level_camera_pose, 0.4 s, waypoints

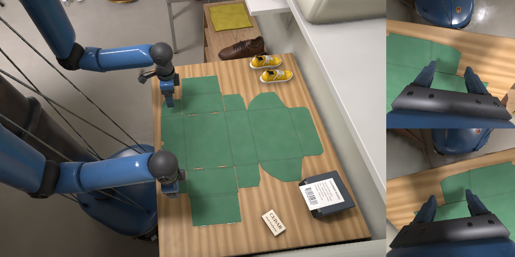R -101 814 230, 0 100 6, -8 -6 100, 70. L -128 815 590, 1 100 -6, -7 7 100, 70. Base. Camera 868, -4 88 48, 100 4 0
R475703307500600506492494600070 L468704398501600494493507600070 B500500500

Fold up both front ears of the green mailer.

R474714309499600506492494600070 L468714395500600494493506600070
